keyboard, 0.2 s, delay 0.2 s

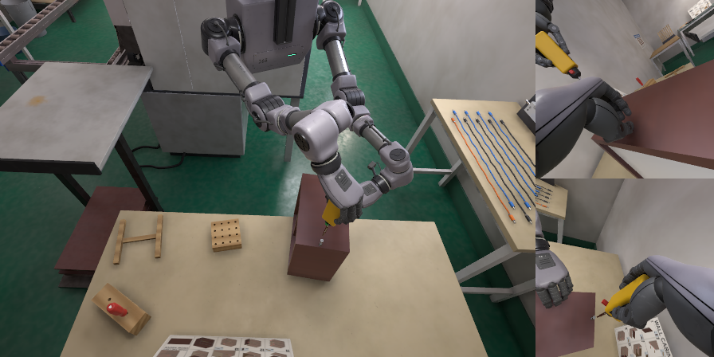R 197 574 358, 0 100 2, 78 1 -63, 34, tips 16 23 124, 23 72 125, 5 72 126, -13 71 121, -32 66 109. L 270 777 472, -42 88 -21, 80 47 38, 10, tips 16 -37 123, 22 -62 125, 5 -62 125, -12 -63 122, -32 -64 110. Base. Camera 1855, 3 79 61, 100 -3 0

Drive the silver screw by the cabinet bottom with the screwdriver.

R> d2 f12 s1 x15 L> z22 thumb -1 2 0
